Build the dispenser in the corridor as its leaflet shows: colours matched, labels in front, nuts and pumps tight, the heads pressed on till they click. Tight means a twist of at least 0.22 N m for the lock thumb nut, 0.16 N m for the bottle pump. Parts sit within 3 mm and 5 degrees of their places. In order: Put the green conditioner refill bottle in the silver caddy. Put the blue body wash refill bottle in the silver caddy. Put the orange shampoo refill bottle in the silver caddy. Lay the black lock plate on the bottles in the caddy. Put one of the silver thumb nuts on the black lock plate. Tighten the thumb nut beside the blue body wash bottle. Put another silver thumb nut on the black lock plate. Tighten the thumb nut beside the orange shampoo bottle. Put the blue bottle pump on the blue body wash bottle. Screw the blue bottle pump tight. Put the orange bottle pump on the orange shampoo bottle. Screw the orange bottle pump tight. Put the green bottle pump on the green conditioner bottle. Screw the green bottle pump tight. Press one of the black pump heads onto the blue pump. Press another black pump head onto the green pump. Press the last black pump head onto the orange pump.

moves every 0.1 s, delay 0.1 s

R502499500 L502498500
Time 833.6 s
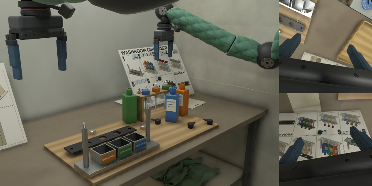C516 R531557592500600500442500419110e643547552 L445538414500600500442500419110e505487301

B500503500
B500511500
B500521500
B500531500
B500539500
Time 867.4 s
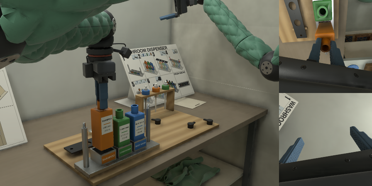C516 R524498600404525490481412457110e632550513 L477566438500600500542500409021e467501312

L501500500
L502502500
L503505500500499500500
L502509500
L501513500
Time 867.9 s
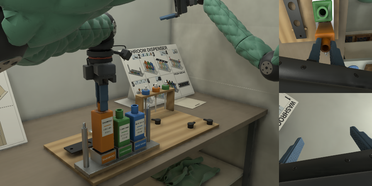C516 R524498600404525490481412457110e632550513 L477568438501600500543500410021e467502312

L501515500
L502521499
L502525498501500501500
L501525498
hold
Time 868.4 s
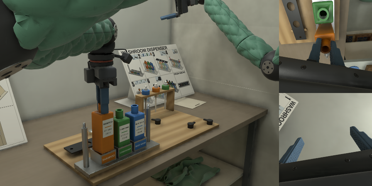C516 R525497600404525490481412457110e632550513 L477570439500600499543499410021e468504313

L500525497
hold
hold
L501518496
L501512496
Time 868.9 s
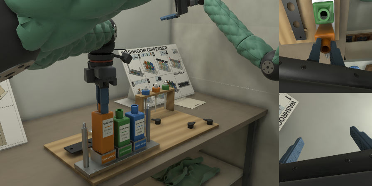C516 R524498600404525490481412457110e632550513 L477570439500600498542498409021e468504314

L500505496
L500499496
L500495497
L501491498
L502490499
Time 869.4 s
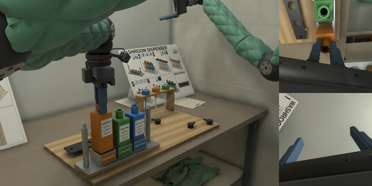C516 R523498600404526490481412457110e632550513 L476569438501600501543500410021e468504312

L502492500
hold
L501497500
hold
hold
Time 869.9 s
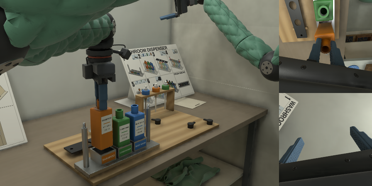C516 R524497600404525490481412457110e632550513 L476567438500600500543500410021e468502312

hold
hold
L502499499
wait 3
L502500500
L502502501500502500500
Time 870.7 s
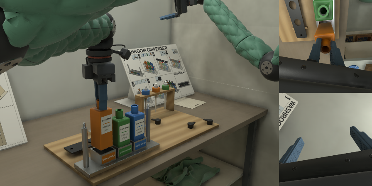C516 R524497600404525490481412457110e632550513 L476567438500600500543500410021e468502311

L503504502
L502504501500502499500
L502505500
L502505500
L502505500
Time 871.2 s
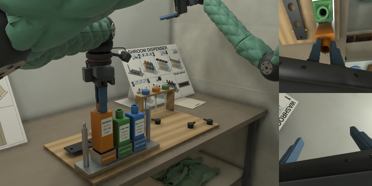C516 R524497600404525490481412457110e632550513 L476570438501600500541500409021e468503312

L502504500
L502505500
L502504500
L502505500
L502504500
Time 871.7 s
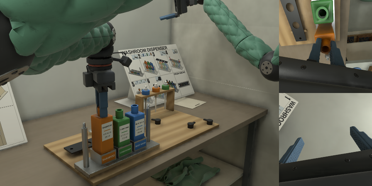C516 R524498600404525490481412457110e632550513 L476573438501600500540500409021e469505312

L502505500
L502504500
L502505500
L502505500e499503507
L502505500
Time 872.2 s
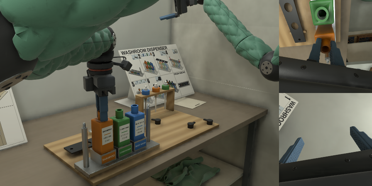C516 R524497600404525490481412457110e632550513 L476576438501600500540500409020e469506312

L501504500
L502503500
hold
hold
hold
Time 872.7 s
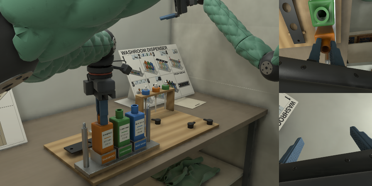C516 R524497600404525490481412457110e632550513 L476578438501600500540500408020e469506313

L502499500500499500514
L502499500500499500512
hold
hold
L501496500
L501487500
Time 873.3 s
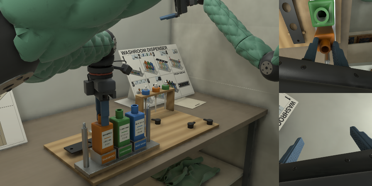C516 R524498600404525490481412457110e632550513 L477578438501600500541500409033e469506313

L500478505500499500500
L498474518500496500500
L497480532500493500508
L496495542499492500500
L495511546499491500523e501522551
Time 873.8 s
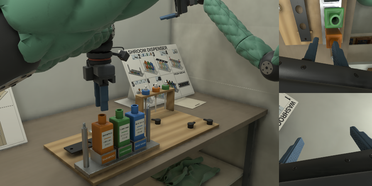C516 R524497600404525490481412457110e632550513 L475569447501600501547500412040e467507319

L495522546500490500500e504523551
L495526541501490501508
L497532536501490501500
L498537530500490501500
L498542521500491501500
